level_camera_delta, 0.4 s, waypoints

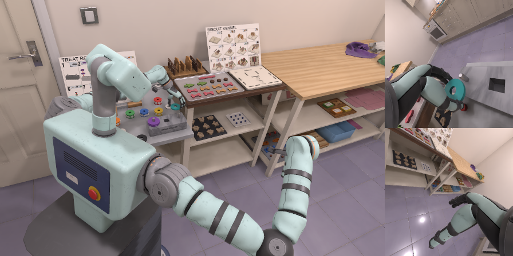R 395 675 600, 0 100 0, 53 0 85, 81, tips 13 -10 103, 18 89 104, 3 90 105. L -28 833 1140, 1 100 -1, -98 1 20, 51, tips 13 -6 105, 20 -69 106, 5 -70 105. Base. Camera 942, 5 65 75, 100 -8 0

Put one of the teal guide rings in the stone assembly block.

R501500500500500500500t500500500i500500500 L513501478498500501486t500495500i500503500m500502500 B500500500
